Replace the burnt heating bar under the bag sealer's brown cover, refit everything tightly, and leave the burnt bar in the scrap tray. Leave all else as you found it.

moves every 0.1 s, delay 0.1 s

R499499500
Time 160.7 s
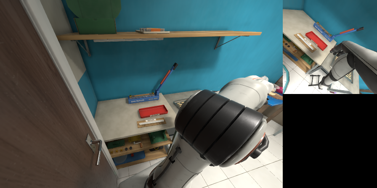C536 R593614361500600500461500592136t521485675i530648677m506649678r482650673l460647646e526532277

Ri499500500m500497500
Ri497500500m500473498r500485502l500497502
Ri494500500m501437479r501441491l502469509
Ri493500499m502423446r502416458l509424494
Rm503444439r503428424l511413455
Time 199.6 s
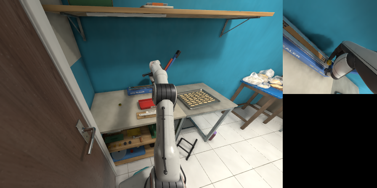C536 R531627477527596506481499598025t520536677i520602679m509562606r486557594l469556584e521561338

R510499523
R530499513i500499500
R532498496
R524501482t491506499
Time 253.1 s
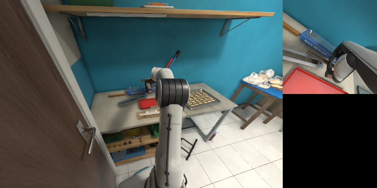C536 R515634446500600501479499598003t524547655i526579657m510564589r486560580l469559572e522543315

R523513459498499500500
R520511465498499500500
R515508475
R509505484
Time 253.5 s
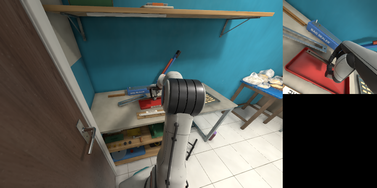C536 R525640429500600501477499597003t524547655i526579657m510564589r486560580l469559572e524537303

R504502492
hold
hold
R500499500
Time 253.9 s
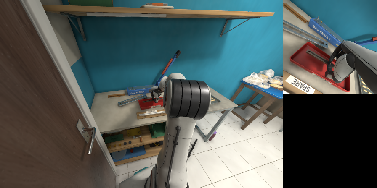C536 R528642425500600500477500597003t524547655i526579657m510564589r486560580l469559572e524536301

hold
hold
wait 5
R500500499
R500502499
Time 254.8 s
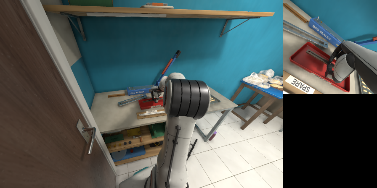C536 R528642425500600500477500597003t524547655i526579657m510564589r486560580l469559572e524536301

R500503498
R500504498501501500500
R500504499
R500504499
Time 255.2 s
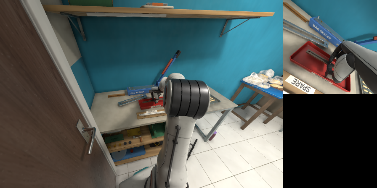C536 R528644424500600500477500597003t524547655i526579657m510564589r486560580l469559572e524536301

R500504499
R500504499
R500503499
R500504499
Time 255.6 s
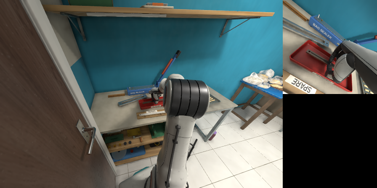C536 R528646424500600500477500597003t524547655i526579657m510564589r486560580l469559572e524537302

R500503499
hold
hold
Rt502510496i502490495r500501500
Rt501503499i501497499
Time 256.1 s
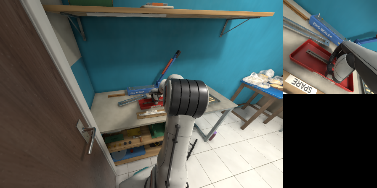C536 R528647424500600500478500597003t524547655i526579657m510564589r486560580l469559572e524537302

Rt500499500i500501500r500499500
Rt500498500r500499500
Rt500498500i500502500
Rt500497500i499506500m500499503r500499502l500499502
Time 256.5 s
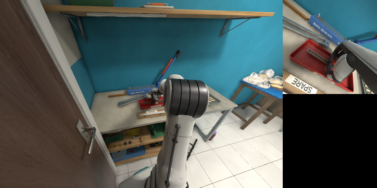C536 R528647424500600500478500597004t524546655i526580657m510564589r486560580l469559572e524537302

Rt500500499m500498509r500499505l501497504
Rt500502500m499497511r500499505l502496506
Rm499500508l501498507
Rm500499504r500499503
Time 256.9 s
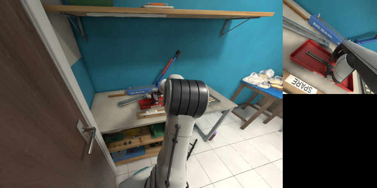C536 R528647424500600500478500597007t524545654i525585657m510562595r486559583l469557575e524537302

Rm500500503r500499503l500500504
hold
Rm500501502r500500503
R500499500r500500503
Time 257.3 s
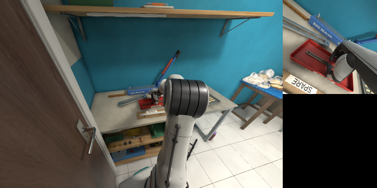C536 R528647424500600500477500597005t524547655i525586657m509561602r486557588l469556582e524537302

R500494500
R500487499m500500501r499500502l500500501
R500478499m500500502r499500502
R500474499r500500502l501500502
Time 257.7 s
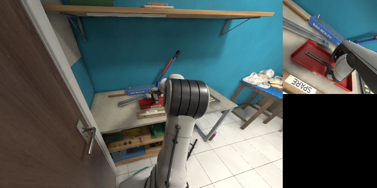C536 R528645424500600500477500597006t524547655i525586657m509562603r486557591l469556583e524536301

R500476499r500500502
R500483499t500501500m499500501
R500491500
hold
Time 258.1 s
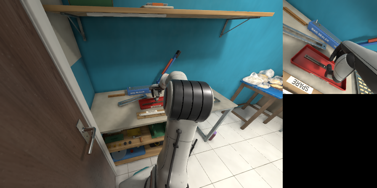C536 R528636424500600501478499597005t524547655i525586657m509562604r486557593l470555584e524535298

R500500499
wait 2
Rt500495505i500504504m500500506
Rt500479517i497526519m499507531
Rt500459522i503547522m498538561
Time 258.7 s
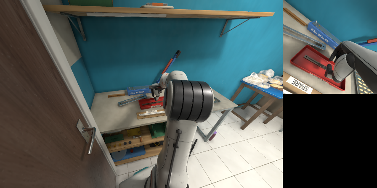C536 R528635424500600500478500597006t524547656i525587658m509561606r486557593l470555585e524535298

Rt501450516i506549514m498572564
Rt499460504i509535501m501578539
Rt497478498i507516497m503547511
Rt497489497m502523500
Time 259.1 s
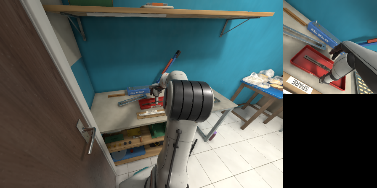C536 R528635424500600500478500597118t525495678i530642679m507626678r486557593l470555585e524535298

hold
hold
Ri500504499
hold
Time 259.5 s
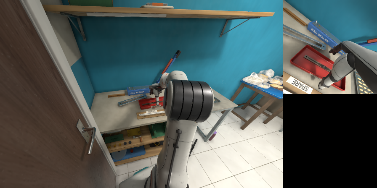C536 R528635424500600500478500597136t521484675i533644678m509649678r486557593l470555585e524535298

Ri500504499
R499499497t500509502i500496501m500497500
R498499488t500515502i500490501m500491500
R497500477500501500500t500516501i500489500m500488500
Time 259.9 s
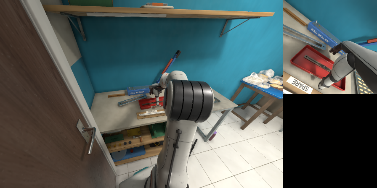C536 R528635424500600500478500597136t522486675i533646678m509649678r486557593l470555585e524535297

R495500466500502500500t500511500m500488500
R493500459500503500500t500510500i500492499m500488500
R492500454500503500500t500512500i500489500m500488500
R492500453499503500500t500513500i500488500m500488500
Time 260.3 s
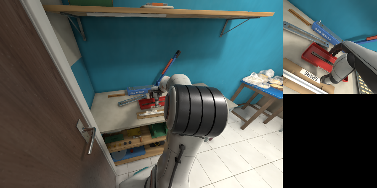C536 R525635411500600501480499598109t522503677i533634678m509634678r486557593l470555585e521532285

R494500458499502500500t500511500i500488500m500488500
R495501466499502500500t500509500i500488500m500488500
R497501476t500509500i500488500m500488500
R498500485t500508500i500488500m500488500
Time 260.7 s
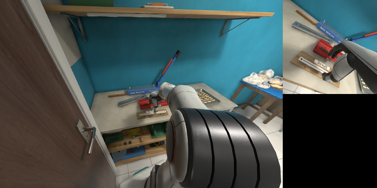C536 R523636395500600502484498599082t522516677i533620678m509620678r486557593l470555585e518532266

R499500494498500500500t500509500i500488500m500488500
R500500499t500509500i500488500m500488500
Rt500509500i500495500m500495500
Rt500503500i500495500m500495500
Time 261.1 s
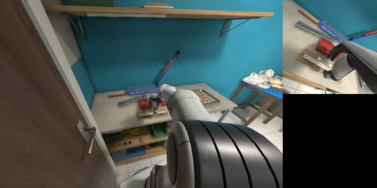C536 R522636389500600501485499599053t522528677i533602678m508603678r486557593l470555585e518532263

Rt500503500
Rt500501499i500498499m500498499
Rt500510498i500495499m500495498r500500498l500500498
Rt500502500i500499500m500499500r500500501l501500500
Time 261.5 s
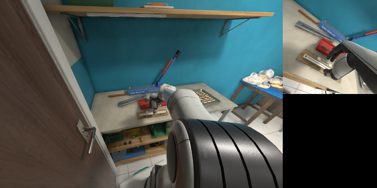C536 R522636389500600500485500599043t522533677i533598678m508598678r486557593l470555585e518532263

Rt500508499i500496500m500496500r500500498l500500498
Rt500497501i500502501m501502501r500500501l500500501
Rr500500501
hold
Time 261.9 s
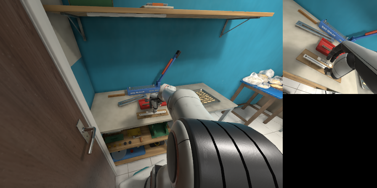C536 R522636389500600500485500599034t522540676i533595678m509595677r486557592l470555583e518532263

Rm500501500
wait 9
R500500500
hold
hold
R500500500
R499505499
R498510498500499500500
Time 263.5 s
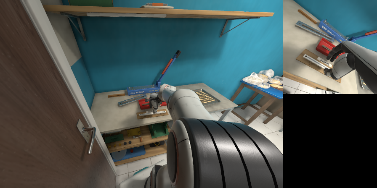C536 R522636390500600500485500599040t522536677i533597678m509597678r486557594l470555585e518532263

R498515497
R498517498500499500500
R499514498
R500508500
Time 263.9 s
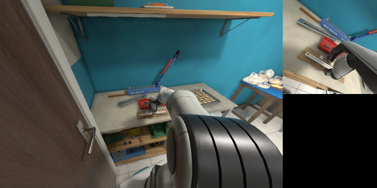C536 R521642389500600500483500599040t522536677i533597678m509598678r486557594l470555585e518532266

R500503500
hold
hold
Rt500503500i500496500m500498500
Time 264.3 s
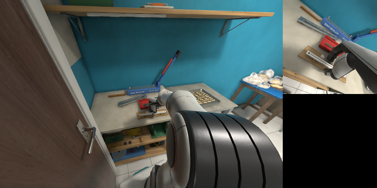C536 R521644389500600500483500599040t522536677i533597678m509598678r486557594l470555585e518532267

Rt500505500i500494500m500495500
hold
Rt499504500i500494500m500495500
Rt499504500i500494500m500495500
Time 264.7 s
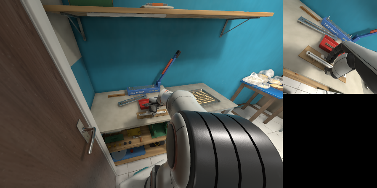C536 R521644389500600500483500599030t522540677i533591678m509593678r486557594l470555585e518532267

Rt500504500i500494500m500495500
Rt500504500i500494500m500495500
Rt500504500i500494500m500495500
Rt500504500i500494500m500495500
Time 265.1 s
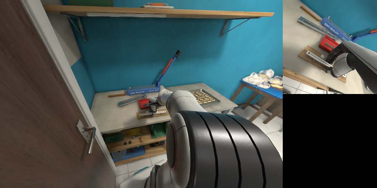C536 R521644389500600500483500599019t521545677i533584679m509587678r486557594l470555585e518532267

Rt500505500i500494499m500495500
Rt500500499i500499499m500495500
Rt500500499m500495500
Rt500506499i500496499m500499499
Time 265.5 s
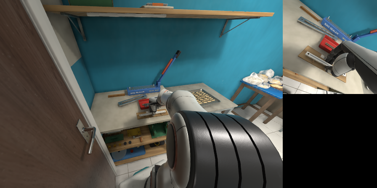C536 R521644389500600500483500599014t521546677i534581678m509581678r486557594l470555585e518532267

Rt501515497i499493498m499497498r500500497l501501497
Rt502521494i498490497m499495496r500500496l501501496
Rt502521493i498489496m499492496r500500496
Rr500500496l501501496
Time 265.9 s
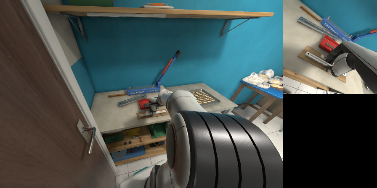C536 R521644389500600500483500599011t521548677i534580678m509581678r486557591l470556582e518532267

Rt503519494r500500496
Rr500501496l501501497
Ri497489496r500501496l500501497
hold
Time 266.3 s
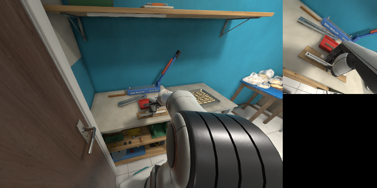C536 R521644389500600500483500599010t521549676i535580678m509582677r486557586l470557578e518532267

R500498500r499501496l500501497
R500492500
R500484501r499501497l500501497
R498475508
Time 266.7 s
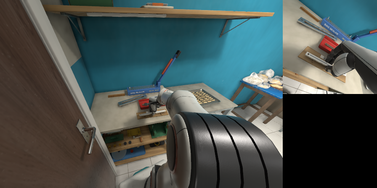C536 R521642389500600500483500599010t521549676i534580678m509581677r486558582l469559574e518532266

R495470518r500502498
R491476534
R488487547
R487494553500499501500
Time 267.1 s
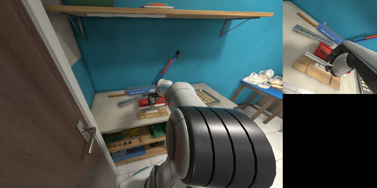C536 R518632400500600500483500599010t521549676i534580678m509581677r486560580l469559573e519531270

R486495554
R486496553501499500500
R486496553
R486496554
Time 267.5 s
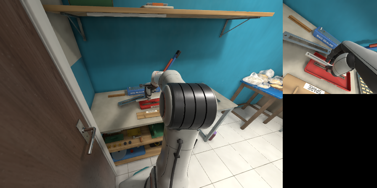C536 R513630420500600498482502598010t521549676i534580678m509581677r486560580l469559573e520533291

R486495554
R485495554
R486496553502499501500
R486496554
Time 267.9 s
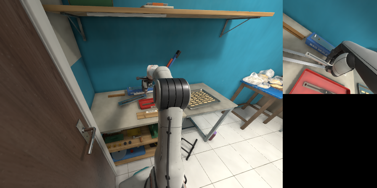C536 R506628447500600498482502598010t521549676i534580678m509581677r486560580l469559573e519541312

R486495552
R487495546i497488496m500492497r500501499
R490497538
R494497527
